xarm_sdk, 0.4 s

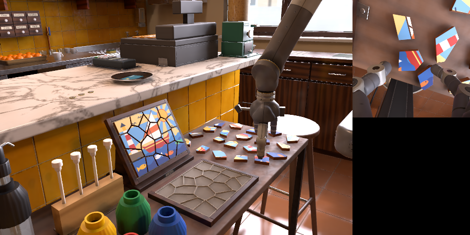R 400 96 57, 0 0 -100, 35 -94 0, 75, tips 0 -50 176, 30 124 157, 0 48 178, -30 124 157. Base. Camera -15 1039 517, 62 -71 -33, -76 -65 -3
arm.set_servo_cartesian([399.9, 96.5, 57.1, -179.9, 0.0, 20.4])
arm.set_gripper_position(416)
arm.move_thumb(0.0, -49.9, 175.9)
arm.move_index(30.3, 124.4, 156.9)
arm.move_middle(0.0, 47.9, 178.1)
arm.move_ring(-30.3, 124.4, 156.9)
base.move(0.0, 0.0, 0.0)

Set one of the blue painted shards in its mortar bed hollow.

arm.set_servo_cartesian([400.3, 96.8, 53.5, -179.9, 0.0, 20.4])
arm.set_gripper_position(422)
arm.move_thumb(0.0, -50.4, 175.9)
arm.move_index(30.3, 124.5, 156.8)
arm.move_middle(0.0, 48.6, 178.1)
arm.move_ring(-30.3, 124.5, 156.8)
